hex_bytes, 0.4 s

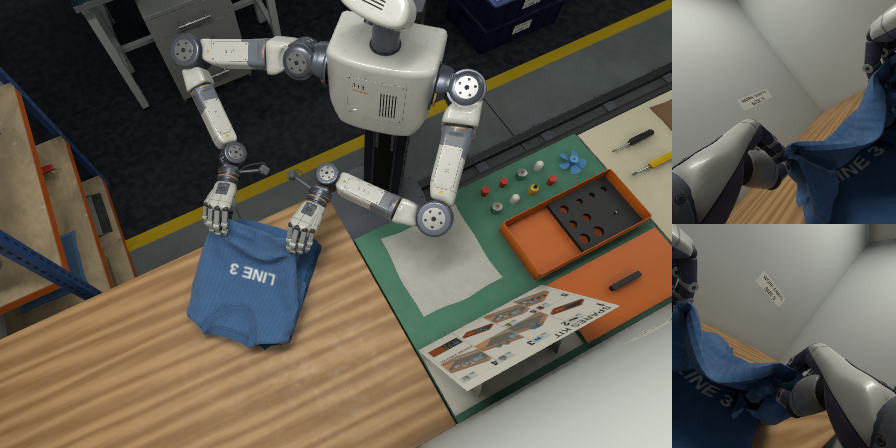R -370 1257 569, -11 71 -70, -11 -71 -70, 3, tips 15 40 122, 21 59 125, 5 58 125, -13 55 123, -27 55 109. L -174 1256 514, -30 71 -64, 30 71 64, 0, tips 16 -45 122, 16 -60 126, 4 -52 124, -12 -49 122, -28 -51 110. Base. Camera 2201, -4 91 42, 100 4 0

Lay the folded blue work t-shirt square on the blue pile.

8176E085882382C7C0FFF8008008008008008008008008008008008008008008007B59298557CC84384FFFF800800800800800800800800800800800800800800800800800800
